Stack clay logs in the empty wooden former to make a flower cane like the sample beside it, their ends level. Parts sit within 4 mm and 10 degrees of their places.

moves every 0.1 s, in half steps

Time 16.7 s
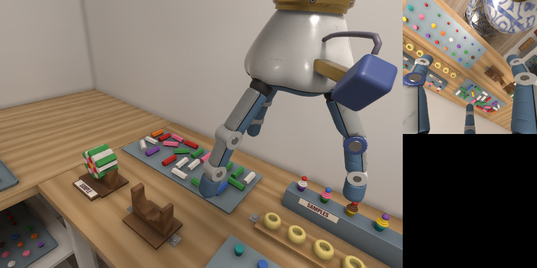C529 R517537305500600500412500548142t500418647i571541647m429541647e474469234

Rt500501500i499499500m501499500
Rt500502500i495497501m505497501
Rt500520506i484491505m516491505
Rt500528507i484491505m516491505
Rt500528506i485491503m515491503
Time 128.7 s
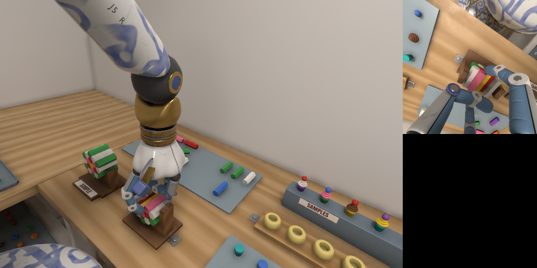C529 R481588337500600500422500563058t500529602i536520647m464520647e447470285

hold
hold
R500478500
R500454506500498500500
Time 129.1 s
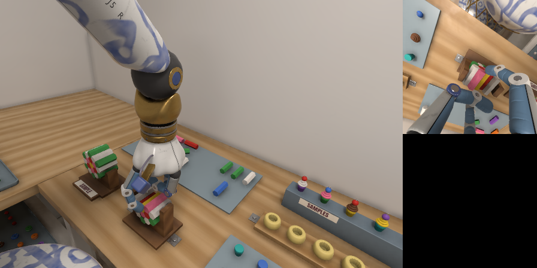C529 R481585337500600500422500562058t500529602i536521646m464520647e446470284

R502434531499488498500
R505430564497476499500
R508448603497458497500
R510474632495440493500
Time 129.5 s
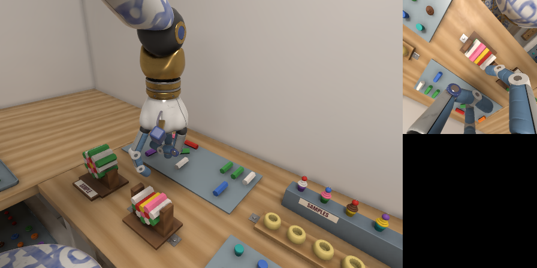C529 R482572353502600499410502543058t500529602i536521646m464520647e446471286

R509498649497430492500
R505514650499428492500
R502526647501426491500
R502532645503426490500
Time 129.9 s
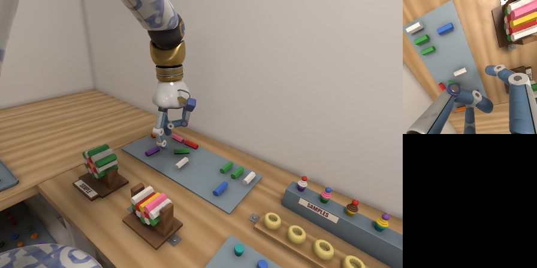C529 R483576384508600500401508492058t500529602i536521646m464520647e456479309

R502536645504428492500
R500538646506428492500
R498542642507428491500
R496542637507432491500
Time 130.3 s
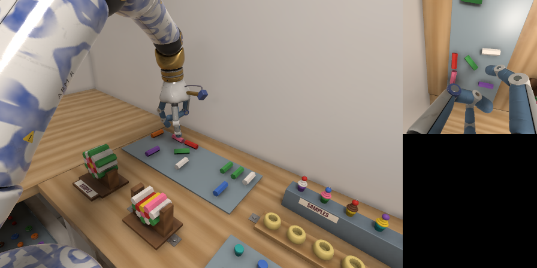C529 R483584414512599507418514444058t500529602i536521646m464520647e462494330

R497542621506448494500
R500542606505466496500
R501538576504482499500
R500536549504492499500
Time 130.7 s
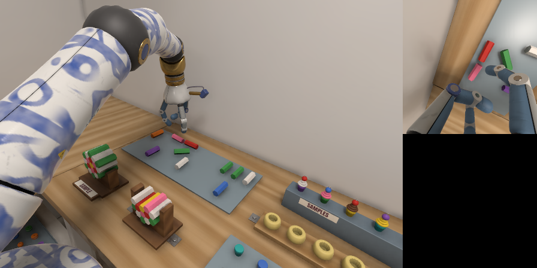C529 R483592433511599511433516428058t500529602i536521646m464520647e464515345

R500526525
R501516510t500500501
R501508502t500499500
hold
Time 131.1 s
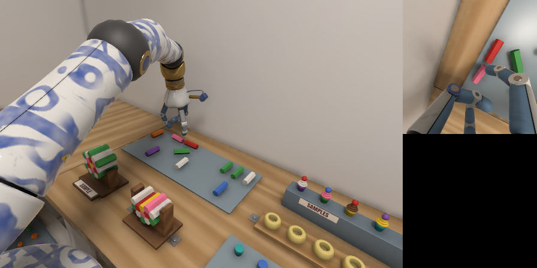C529 R483595435512599512433517427058t500528602i536521646m464520647e463520348

hold
hold
R499508496t500501501
R497516492
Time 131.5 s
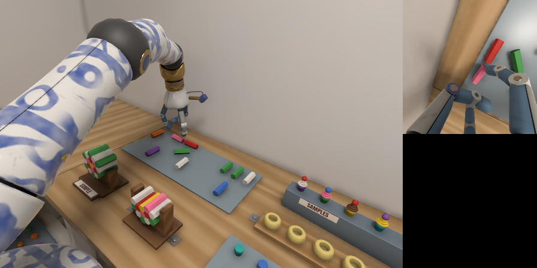C529 R483597435512598512433517428058t500528602i536521646m464520647e463519347

R497520492
R499518496t500500499
R500514500
R501508502
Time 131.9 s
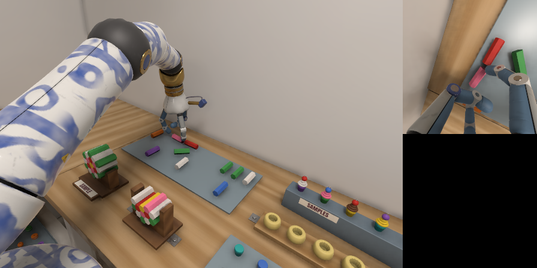C529 R482600434512598512433517428058t500529602i536521646m464520647e464519347

R498504501
R498502501t500500501
R495500504
R494500506
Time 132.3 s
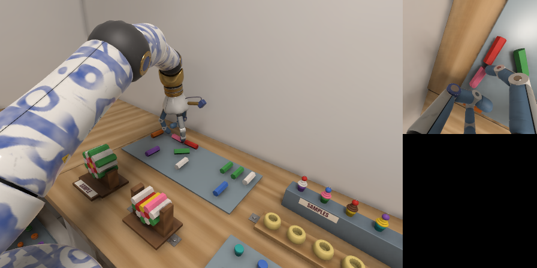C529 R482601435512598513433517428058t500529603i536521646m464520647e463520348

R490500508t500500499
R490500508
hold
Rt500500501
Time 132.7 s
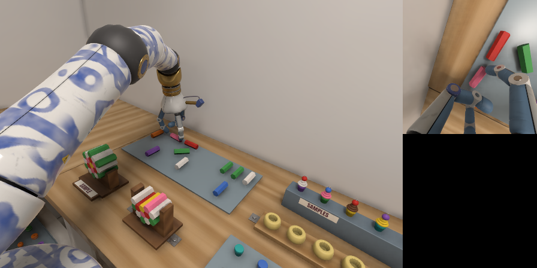C529 R480601436512598512433517427058t500529602i536521646m464520647e462521349

R503500497
R507502495
R505508496
R502514499t500500499
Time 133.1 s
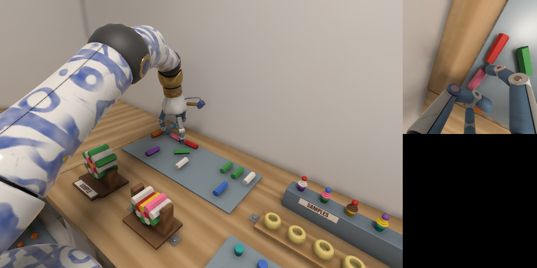C529 R481602435512598513433517428058t500529603i536521646m464520647e463521348

R500512500
hold
hold
Rt500500501
hold
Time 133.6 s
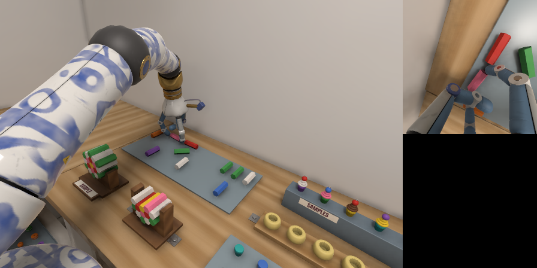C529 R481603435512598513433517428058t500529602i536521646m464520647e463522349

hold
Rt500500499i496498500m505498500
hold
hold
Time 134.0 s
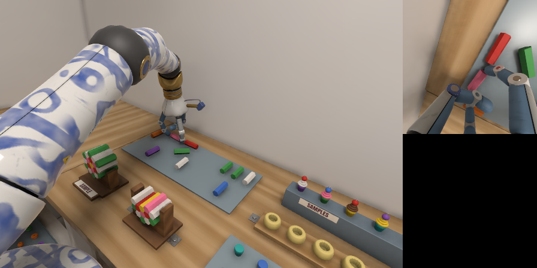C529 R481603435512598513433517428055t500529602i534519647m467519647e463522349

Rt500500501i496498500m504498500
Ri496498500m503498500
Rm505497499
Ri496498500m505497499
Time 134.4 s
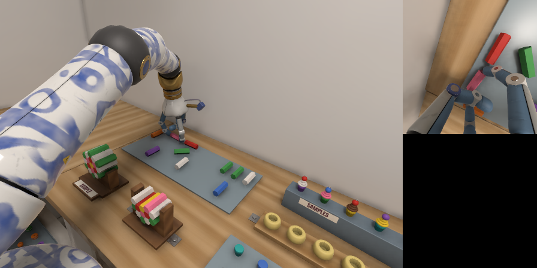C529 R481603435512598513433517428052t500529603i532518647m469517647e463522349

Rt500500499i496498500m506497498
Ri495499500m507498499
Ri493499499m507500499
Ri492500499m507501499
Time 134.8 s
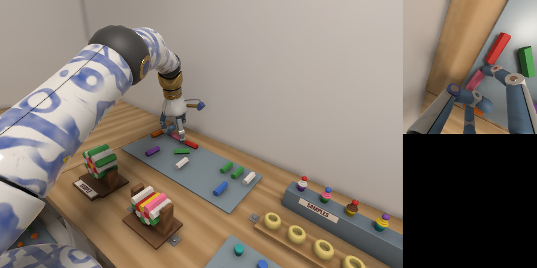C529 R481603435512598512433517428050t500529602i532517647m470516647e463522349

hold
R499498498
R499484492
R500466481500504500500
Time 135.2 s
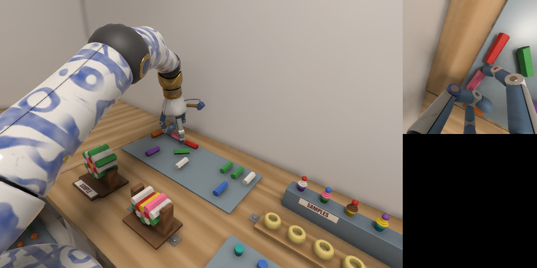C529 R481602435512598512433517428051t500529602i532518648m470517647e463520348

R497454448500514500500e493424462
R495450413500528500500e487394439
R496452385500548500500e480388424
R499458374501564502500e473400421
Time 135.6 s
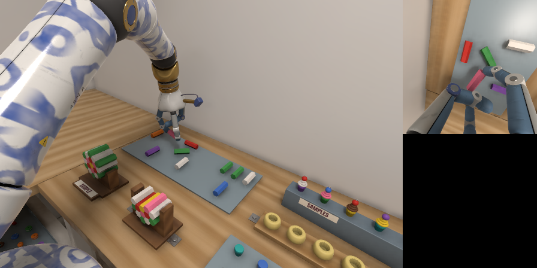C529 R480592419515598511420518443051t500529602i532518648m470517647e460500336

R497464368499570503500
R494466365498572501500
R491468363498574501500
R489470364496574501500
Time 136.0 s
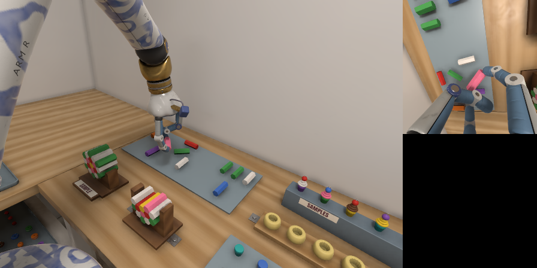C529 R479585391518598503402518490051t500529602i532518648m470517647e453483318

R489474364496574501500
R487478365496572501500
R487484371498568501500
R488490379498560501500
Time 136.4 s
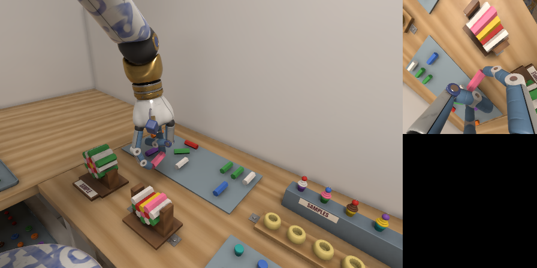C529 R476580362516599494410517540051t500529602i532518648m470517647e447474299

R488498392496544501500
R491510412496526501500
R495524442496514501500
R497532467
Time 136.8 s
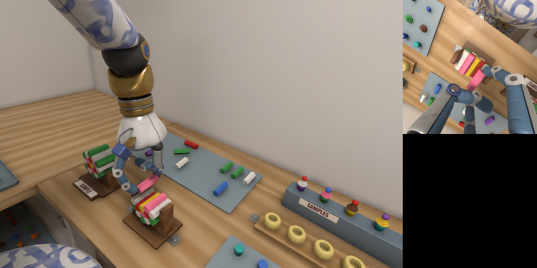C529 R474582343514599490421517559051t500529602i532518648m470517647e444471288

R500530487
R501522496
R500510500
hold
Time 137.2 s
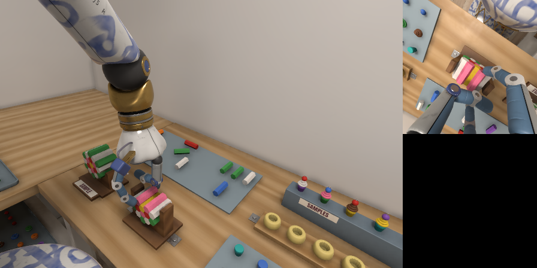C529 R474587342514598489421517559051t500529602i532518648m470517647e445471290

hold
hold
Ri504503500m496502500
hold
Ri505503500m496503500
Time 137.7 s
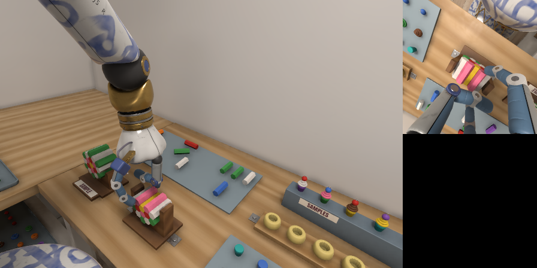C529 R474587342514598489421517559055t500529602i534520648m467519647e445471290

Rm496503500
Ri501500500m497502500
Ri500500499m499501500
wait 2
Rt500500501
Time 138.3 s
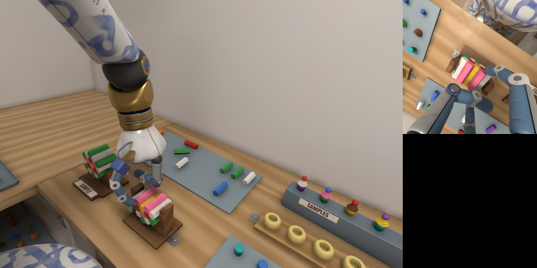C529 R474587342514598489421517559058t500529602i536521647m464521647e445471290

hold
hold
R501478502
R503458509502504499500t500500499
R511448537503516501500
